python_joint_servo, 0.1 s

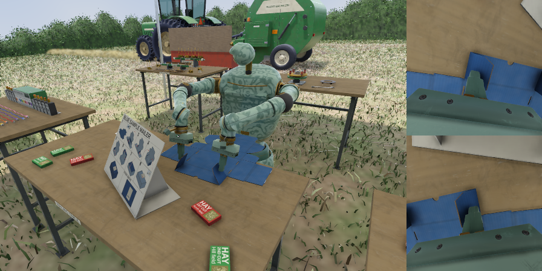R joints 114 11 -110 52 -99 78 17, 727 -106 54, 24 9 -97, 2 -100 -8, 0. L joints 114 13 -110 53 -100 79 18, 725 117 54, 23 -8 -97, 1 -100 9, 0. Torso joints 173. Base. Camera 1502 523 623, -77 -49 -42, -52 85 -4
right.servo_j([1.989, 0.198, -1.926, 0.906, -1.736, 1.353, 0.293])
right.gripper.move(0.000)
left.servo_j([1.988, 0.226, -1.913, 0.922, -1.752, 1.372, 0.307])
left.gripper.move(0.000)
torso.move(0.173)
base.move(0.000, 0.000, 0.000)

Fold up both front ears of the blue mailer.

right.servo_j([1.971, 0.098, -1.972, 0.827, -1.772, 1.378, 0.309])
left.servo_j([1.971, 0.121, -1.958, 0.834, -1.784, 1.407, 0.312])
